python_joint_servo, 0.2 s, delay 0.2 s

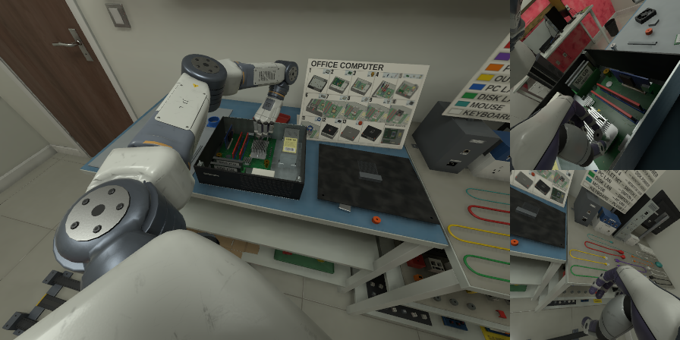R joints 119 78 -101 139 75 -79 63, 421 -270 186, 0 0 -100, 100 0 0, 37, tips 15 20 124, 24 73 125, 6 73 125, -10 40 66, -22 39 60. L joints 97 44 -115 49 116 -114 -166, 536 451 66, 0 0 -100, 98 19 0, 7, tips 15 -30 124, 15 -62 126, 6 -43 74, -10 -40 66, -21 -39 59. Torso joints 598. Base. Head 45 48. Camera 105 56 508, 47 48 -74, 71 -70 0
right.servo_j([2.081, 1.366, -1.769, 2.432, 1.301, -1.381, 1.093])
right.gripper.move(0.037)
right.move_thumb(0.015, 0.020, 0.124)
right.move_index(0.024, 0.073, 0.125)
right.move_middle(0.006, 0.073, 0.125)
right.move_ring(-0.010, 0.040, 0.066)
right.move_little(-0.022, 0.039, 0.060)
left.servo_j([1.688, 0.768, -2.004, 0.852, 2.019, -1.992, -2.900])
left.gripper.move(0.007)
left.move_thumb(0.015, -0.030, 0.124)
left.move_index(0.015, -0.062, 0.126)
left.move_middle(0.006, -0.043, 0.074)
left.move_ring(-0.010, -0.040, 0.066)
left.move_little(-0.021, -0.039, 0.059)
torso.move(0.598)
base.move(0.000, 0.000, 0.000)
head.move(0.789, 0.837)

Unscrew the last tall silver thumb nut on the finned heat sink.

right.servo_j([2.080, 1.365, -1.769, 2.431, 1.301, -1.381, 1.094])
right.move_ring(-0.010, 0.040, 0.065)
right.move_little(-0.021, 0.039, 0.059)
left.servo_j([1.681, 0.771, -1.995, 0.838, 2.039, -1.990, -2.858])
left.gripper.move(0.000)
left.move_thumb(0.016, -0.044, 0.120)
left.move_index(0.018, -0.046, 0.121)
left.move_middle(0.006, -0.043, 0.069)
left.move_ring(-0.010, -0.040, 0.061)
left.move_little(-0.020, -0.040, 0.055)
head.move(0.787, 0.837)
